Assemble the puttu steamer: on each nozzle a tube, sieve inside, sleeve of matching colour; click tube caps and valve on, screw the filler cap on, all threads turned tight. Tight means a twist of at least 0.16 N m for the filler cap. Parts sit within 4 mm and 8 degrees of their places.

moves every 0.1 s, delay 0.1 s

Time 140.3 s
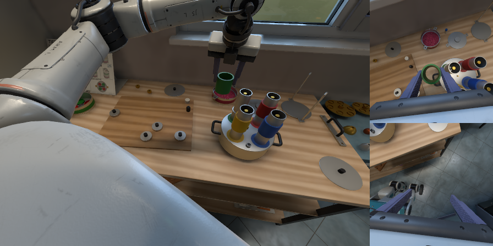C549 R601566217500600500581500441128e604511143 L540572364512593535595500468058e458522337 E536549

L539486491
L539489491
L532496493
L520505496
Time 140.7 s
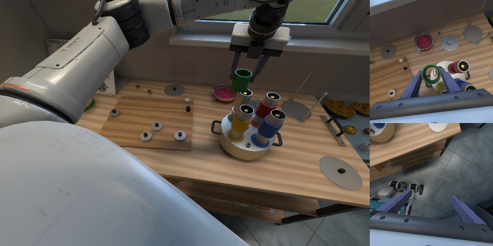C549 R601566217500600500581500441128e604511143 L556567360511593535595501468058e476519332 E536549

L510511498
L504513500
L501512500
L499512500
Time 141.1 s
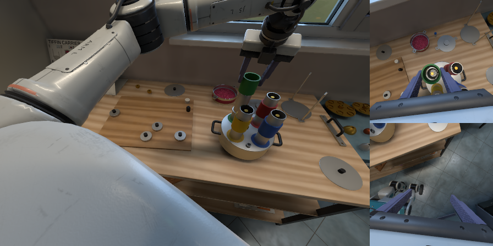C549 R601566217500600500581500441128e604511143 L561571360512593536595500468058e479521331 E536549

L499514500
L499524500
L499534501
L499539501
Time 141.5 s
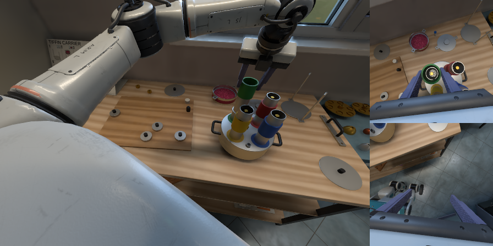C549 R601566217500600500580500441128e604511143 L561578360513592536595500468058e478525333 E536549

L499539500
L499538500
L499535500
L499527501
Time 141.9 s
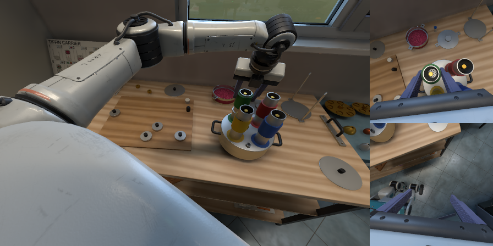C549 R601566217500600500581500441128e604511143 L561591360513592536595500468058e478531333 E536549

L499519500
L499512500
hold
hold
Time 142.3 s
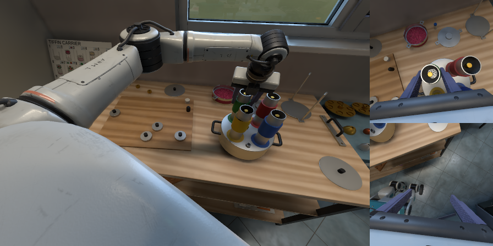C549 R601566217500600500581500441128e604511144 L561595360513592536595500468058e478532333 E536549

L499506500499499501510
L499502500
L499501500
hold
hold
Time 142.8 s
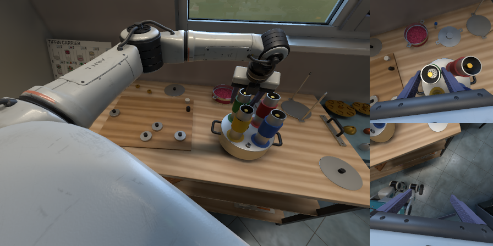C549 R601566217500600500581500441128e604511143 L561595359512593535595500468068e478532333 E536549

L500498500
L500490500
L500480500
L500466500
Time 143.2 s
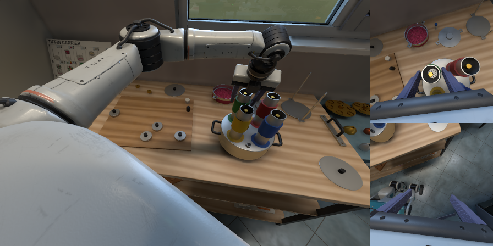C549 R601566217500600500580500441128e604511143 L560591360512593535595500468068e478530333 E536549

L500457500
L496462499
L489474498500501500468
L476489496500502500500
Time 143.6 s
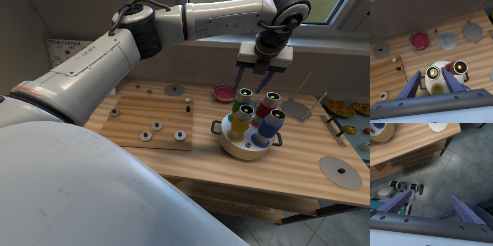C549 R601566217500600500581500441128e604511143 L558575359512593535595500468068e476523333 E536549

L462502494500503500500
L454513492500504500500
L451520491499504500500
L450525491499504501500e448511505
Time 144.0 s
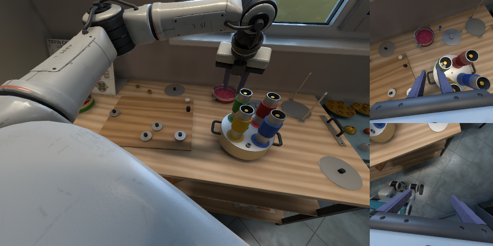C549 R601566217500600500581500441128e604511143 L540579356515592535593500463036e455526338 E536549

L451527491499504501500e449511501
L452529490499503501500e450511497
L453530491499503500500
L455533491499503500500
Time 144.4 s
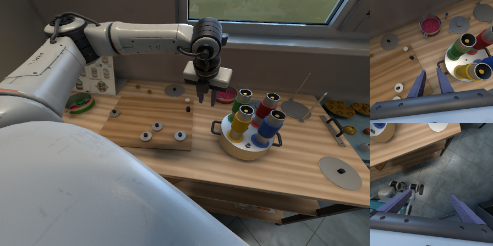C549 R601566217500600500581500441128e604511143 L518591352517593534591500457036e432531336 E536549

L458535492500503501500
L462539493500503501500
L467542494499503500500
L475544495499502500500
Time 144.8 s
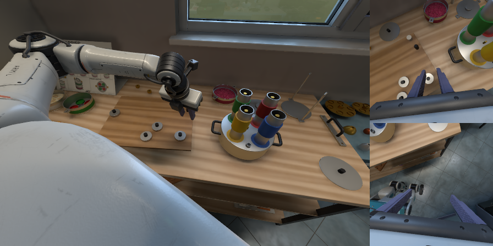C549 R601566217500600500581500441128e604511143 L501608349518593533588499453036e415538330 E536549

L483542497500501501500
L492531498
L497520499
L500509500
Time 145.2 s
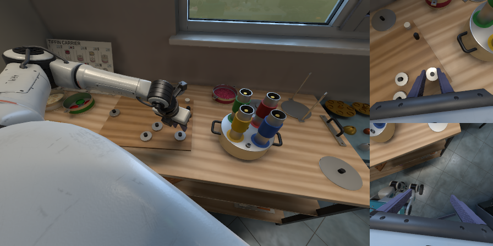C549 R601566217500600500581500441128e604511143 L497623348518593533588500452036e412542328 E536549

hold
L500500500
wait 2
L500510499
L501520499e503504502
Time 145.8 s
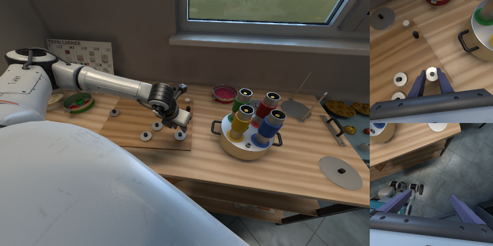C549 R601566217500600500581500441128e604511143 L497625348517593533588500453036e412543329 E536549

L501520500e503504502
L500515500e504503502
L500508500
L500502500
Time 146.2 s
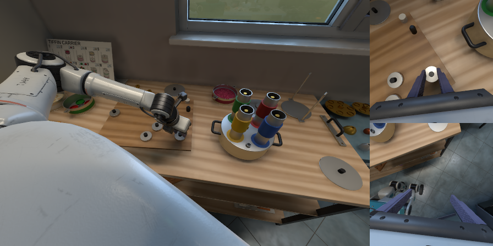C549 R601566217500600500581500441128e604511143 L497631348517593533588500453036e414544329 E536549

hold
L500500500500500500464
hold
hold
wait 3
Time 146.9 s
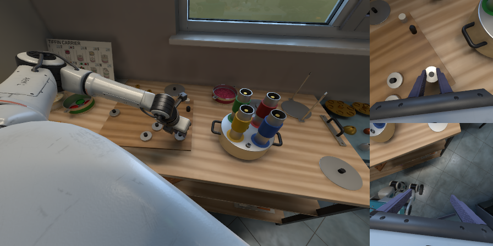C549 R601566217500600500581500441128e604511143 L497632348517593533588500453017e414544330 E536549

hold
hold
L500491500
L500479500
L502464500
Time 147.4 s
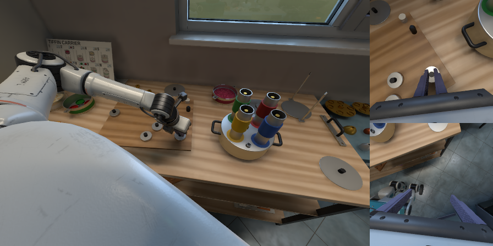C549 R601566217500600500581500441128e604511143 L497629348518593533588500453017e413543329 E536549

L505452499
L511447498500501500500
L517448496
Re500500499 L523451495e522482511
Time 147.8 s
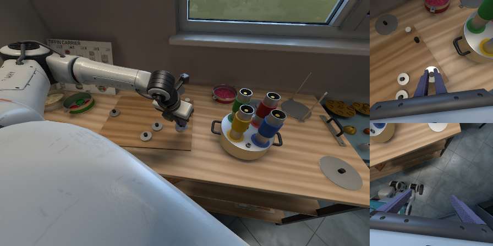C549 R601566217500600500581500441128e604511143 L500608347518593533588500452017e415537330 E536549

L529454494e528479513
L534457493500501500500
L538460492
L542465492500501500500
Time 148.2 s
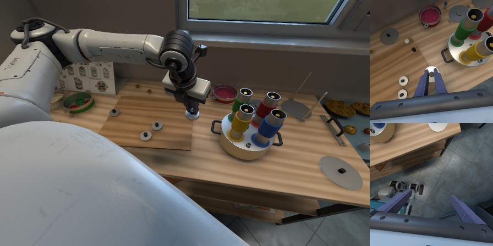C549 R601565217500600500581500441128e604510143 L512590345518593533587500451017e425530334 E536549

L545469491500502500500
L547472490
L549474490500501499500
L550478489500502499500
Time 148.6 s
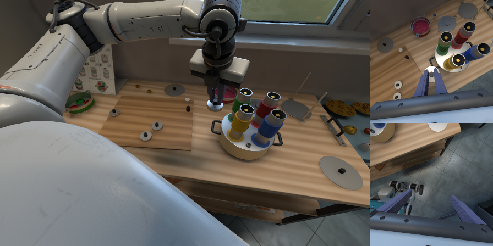C549 R601565217500600500581500441128e604510143 L534574340518593532586500449017e452521337 E536549

L551480489501502499500
L548483490
L543487491501501499500
L531492494
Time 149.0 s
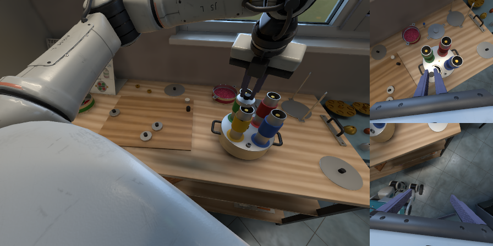C549 R601565217500600500581500441128e603510143 L555566335519593532585500448017e473516332 E536549

L518496497500501499500
L508498499
hold
hold
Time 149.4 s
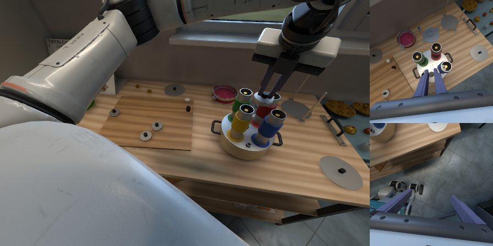C549 R601565217500600500581500441128e604510143 L562564333520593531585500447017e478516330 E536549

hold
hold
L509502498
L520505496
L532511493
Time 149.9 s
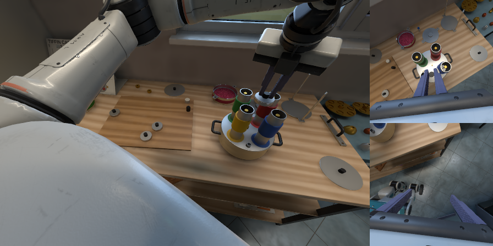C549 R601565217500600500581500441128e604510143 L565564333520593531585500447017e482516329 E536549

L537516492
L528519493
L515520496
L506517499
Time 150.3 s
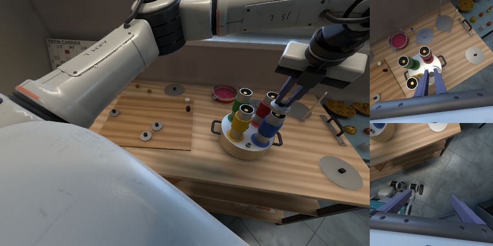C549 R601566217500600500581500441128e603510143 L578572330519593531585500447017e492520324 E536549

L502513500
L500514500
L500515500
L499515500
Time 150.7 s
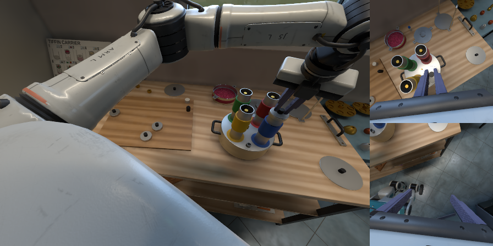C549 R601565217500600500581500441128e604510143 L579577330521593532585499447017e492522324 E536549

L499519500
L499519500
hold
hold
L499510500498500502511
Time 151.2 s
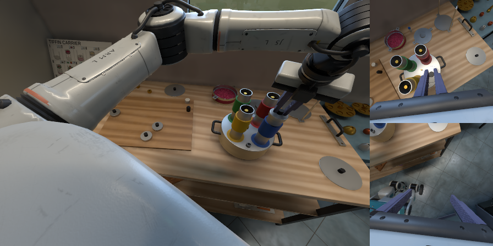C549 R601566217500600500581500441128e604511144 L580578330522592533585499447017e492523325 E536549

L499503500
L499501500
hold
hold
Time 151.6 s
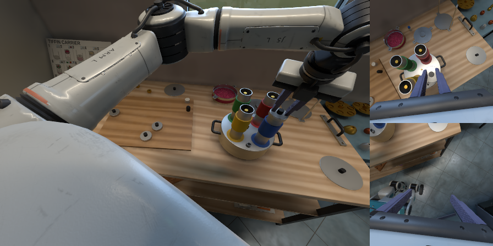C549 R601565217500600500581500441128e603510143 L579578330520593532585500447028e492522324 E536549

L499500500
L500493500
L499484500
L494479502e494486501
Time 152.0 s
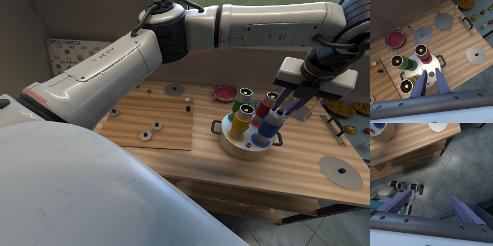C549 R601565217500600500581500441128e603510143 L579575330520593531585500447028e492521324 E536549

L486480504500500500508
L471488509500499500500
L458496513
L451503515500499500500
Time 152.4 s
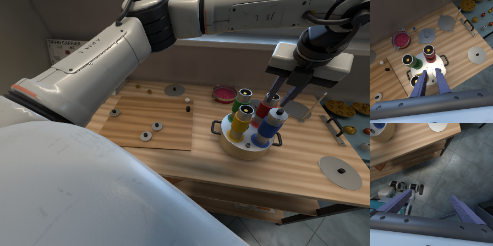C549 R601566217500600500581500441128e604511143 L567570333520593532585500448035e481518329 E536549

L448508515500498501500
L448511515
L448513515499498501500
L449514515
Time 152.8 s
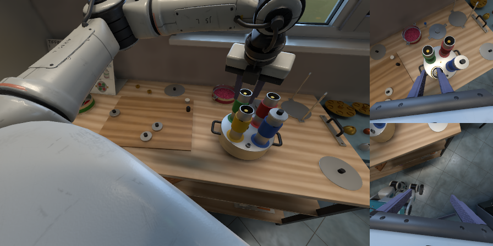C549 R601566217500600500581500441128e604511143 L544574340519593532586500450036e459521337 E536549

L449515515500498501500
L449516515500498501500
L450516514500498501500
L450516515500498501500e449508491
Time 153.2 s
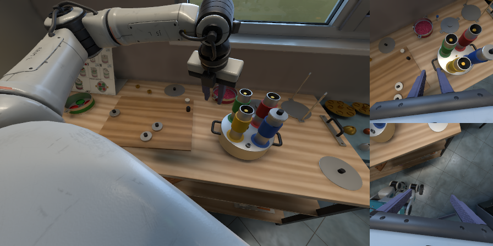C549 R601566217500600500581500441128e604511143 L522580347518593533588500452036e436527337 E536549

L450518515
L451519514499498500500
L451520514
L452522514500498501500
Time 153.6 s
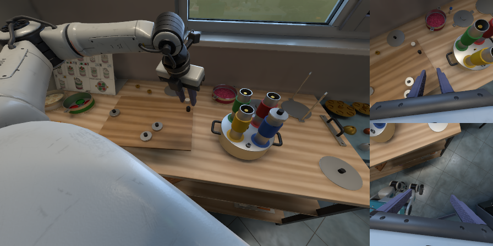C549 R601566217500600500581500441128e604511143 L500588353518593533589499454036e413532329 E536549

L454525513500498501500
L455528513
L457530513500499500500
L461534512500498500500
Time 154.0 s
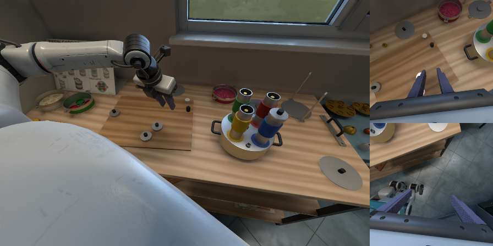C549 R601566217500600500581500441128e604511143 L480601359517593533590500456036e396536317 E536549

L465539510
L474541508
L484539505
L492530502
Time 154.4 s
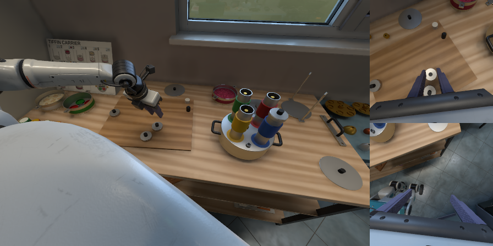C549 R601566217500600500581500441128e604511143 L468618363516593533590500457036e390537311 E536549

L498519500
L500508500
hold
hold
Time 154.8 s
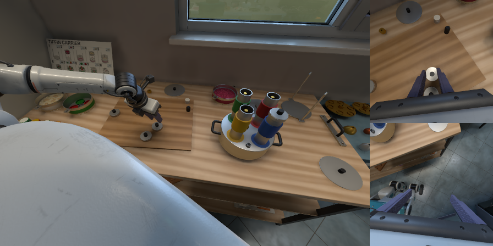C549 R601566217500600500581500441128e604511143 L467623363516593533590500457036e391538312 E536549

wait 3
L501510499
L501520499
L500521500
L499515501
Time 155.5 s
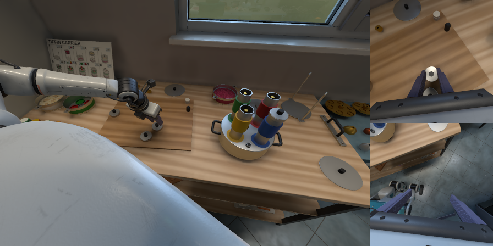C549 R601566217500600500581500441128e604511143 L468629363516593533590500457036e392538313 E536549

L499508499
hold
L500500500
L500500500500499500464
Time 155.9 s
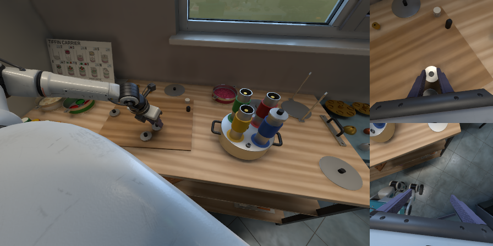C549 R601566217500600500581500441128e604511143 L467632363516593533590500457036e393539314 E536549

hold
hold
hold
hold
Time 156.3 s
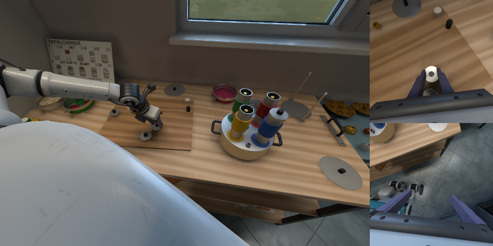C549 R601566217500600500581500441128e604511143 L467632363516593534591500458019e393539314 E536549

hold
hold
hold
L500492500
L501482500
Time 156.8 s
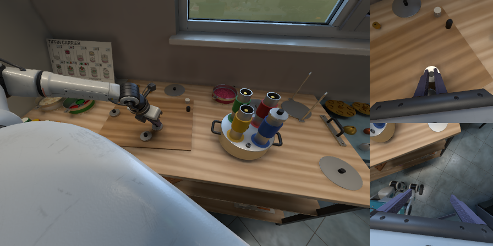C549 R601566217500600500581500441128e604511143 L467630363516593534591500458017e392539314 E536549

L505468500
L510457500
L519455499
L527457498e514496516
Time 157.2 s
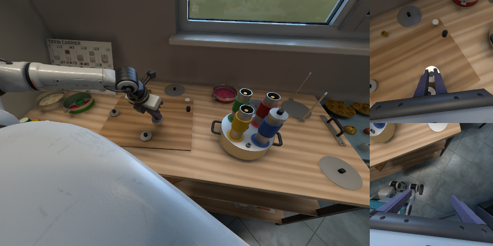C549 R601566217500600500581500441128e604511143 L472613362516593534591500458017e392537314 E536549

L534461498e521494522
Re500500500 L538465498e528493525
L541469497e532493526
L543471497e537492526
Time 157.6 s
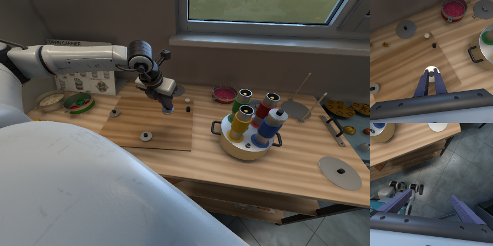C549 R601566217500600500581500441128e604511143 L488598361516593533591500458017e404535324 E536549

L544472497500501500500e540489524
L545474497
L546476497
L547477497
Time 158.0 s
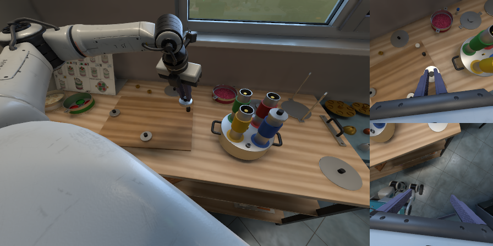C549 R601566217500600500581500441128e604511143 L508586360516593533590500457017e423530334 E536549

L548478497
L548479496
L548480496
L548481497501500499500e547486501
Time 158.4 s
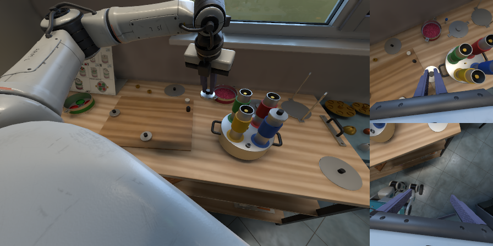C549 R601566217500600500581500441128e604511143 L529577358516593533590500457017e445525338 E536549

L548481497e547485497
L549482496
L550484496
L549485497
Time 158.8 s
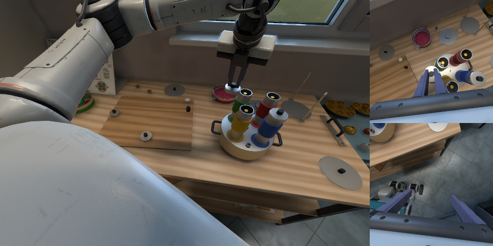C549 R601566217500600500581500441128e604511143 L551569356516593533590500457017e467519335 E536549

L545488497501501499500
L539491498
L528494499
L517497499
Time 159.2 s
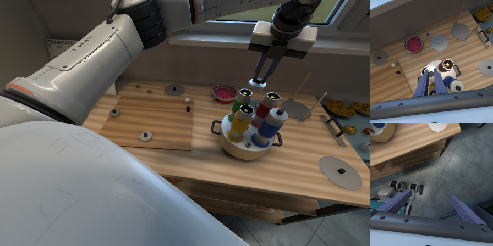C549 R601566217500600500581500441128e603511143 L568565355516593533590500457017e484517328 E536549

L508499500
hold
hold
hold
hold
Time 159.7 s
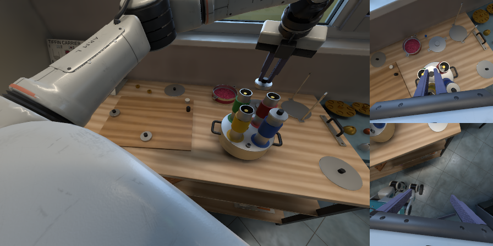C549 R601566217500600500581500441128e604511143 L570565355517593534590500456017e485517327 E536549

L508502500
L518505499
L529511498
L533515498
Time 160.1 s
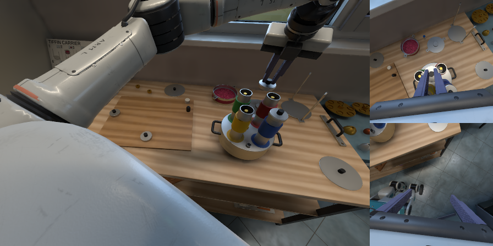C549 R601566217500600500581500441128e604511143 L577567354516593533590500457017e493518322 E536549

L525518498
L514519499
L506517501
L501514500
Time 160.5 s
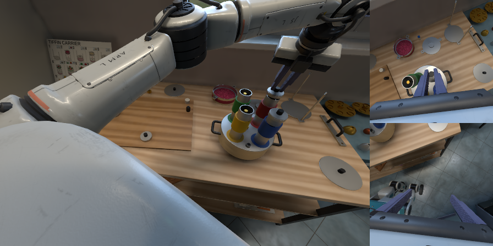C549 R601566217500600500581500441128e604511143 L585575354516593534590500457017e501522318 E536549

L500513500
L500515500
L500514500
L499517500
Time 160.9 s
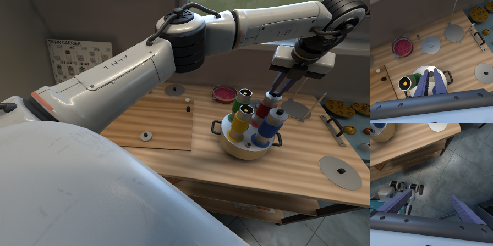C549 R601566217500600500580500441128e604511144 L585578354518592535590499457017e500524319 E536549

L499518500
hold
hold
L499509500498500502511
L499503500
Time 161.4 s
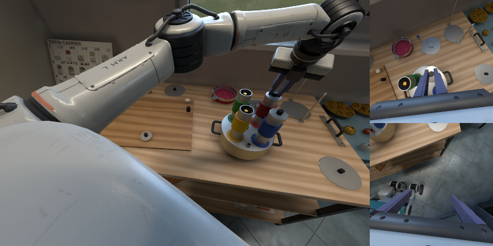C549 R601566217500600500581500441128e604511143 L585579354517592535590500457017e500524319 E536549

L499501500
hold
hold
L500499501
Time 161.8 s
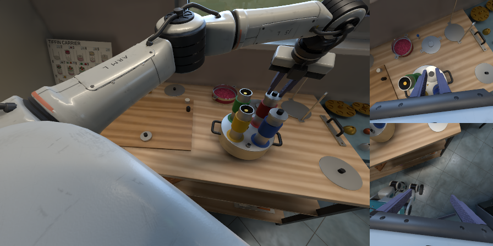C549 R601566217500600500581500441128e604511143 L585578354517593534590500456028e500524319 E536549

L500492501
L499484500
L495482499
L489485499499500500508
